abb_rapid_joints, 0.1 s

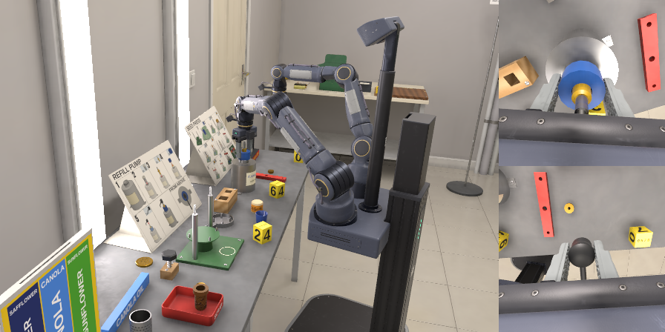R joints 9 29 12 64 -26 88 -12, 537 -311 1048, 0 0 -100, 26 -96 0, 31. L joints -25 57 10 57 -26 79 -155, 560 -37 945, 0 0 -100, -24 -97 0, 54. Torso joints 465. Base. Camera -444 1761 1667, 45 -82 -35, -87 -49 3
T_ROB_R: MoveAbsJ [9.0,29.2,12.2,64.4,-25.9,87.9,-12.3], vmax, fine, tool0;
T_ROB_R: g_MoveTo 30.7;
T_ROB_L: MoveAbsJ [-24.7,56.7,9.5,57.0,-25.9,78.6,-155.5], vmax, fine, tool0;
T_ROB_L: g_MoveTo 54.4;
Set_torso [464.5];
Set_base [0.0,0.0,0.0];

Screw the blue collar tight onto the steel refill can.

T_ROB_R: g_MoveTo 0.0;
T_ROB_L: MoveAbsJ [-24.8,56.8,9.5,57.0,-25.9,78.6,-155.4], vmax, fine, tool0;
T_ROB_L: g_MoveTo 66.3;
